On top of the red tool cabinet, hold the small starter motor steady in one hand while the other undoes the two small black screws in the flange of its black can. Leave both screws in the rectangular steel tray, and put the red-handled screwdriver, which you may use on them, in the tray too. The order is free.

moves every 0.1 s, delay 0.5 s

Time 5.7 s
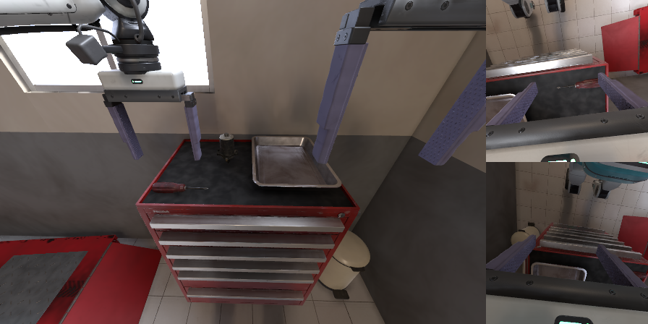C534 R539528293500600500400500502128e597479249 L454550330500600500400500502128e403494276

hold
L500502501499498499500
L499504501497496497492
L497508503493492494500
L496511506490487491485
L495514507488483489500
L495514507487482488493
L496514508487482487500
L496514509487482487493
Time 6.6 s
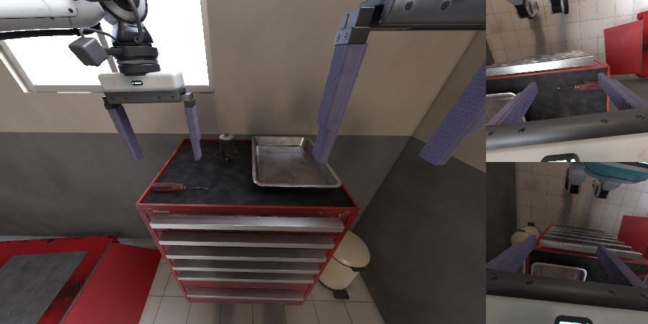C534 R539528293500600500400500502128e597479249 L454552330505600495400505495120e402496277

L496514509487481488500
L496514509487481488494
L495513510487482487500e492519503
L495513510487482487493
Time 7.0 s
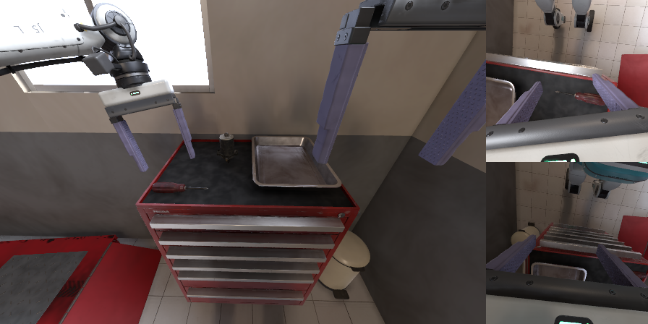C534 R539528293500600500400500502128e597479249 L452558334526594480408519467106e399505281

L496512511487482488500
L496512511487482488493
L495512512487482488500
L494512512487481487493
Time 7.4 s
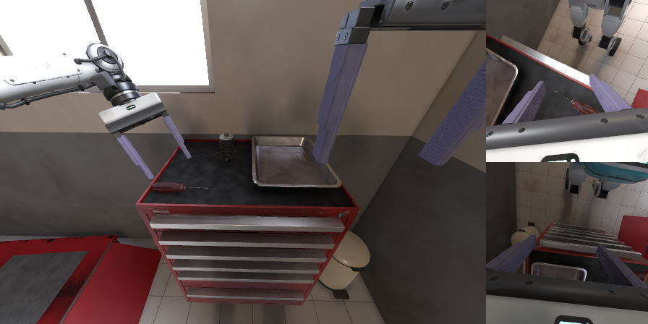C534 R539528293500600500400500502128e597479249 L450564338551582473426525438093e396515284

L495512513487481487500
L494512513487482488494
L494512513488482488500
L494511513488483488500
